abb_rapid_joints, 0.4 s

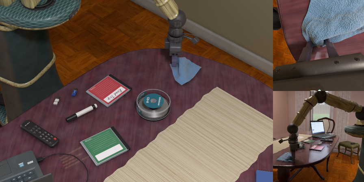R joints -15 68 7 79 -13 33 3, 606 189 14, 1 0 -100, 42 -91 1, 38. Torso joints 718. Camera 1179 -1216 1328, -34 62 -71, 88 48 0
MoveAbsJ [-15.1,68.4,7.1,78.6,-12.7,33.4,3.4], vmax, fine, tool0;
g_MoveTo 38.1;
Set_torso [717.7];

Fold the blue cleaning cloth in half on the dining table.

MoveAbsJ [-14.9,68.5,7.2,78.6,-12.7,33.3,3.3], vmax, fine, tool0;
g_MoveTo 37.1;
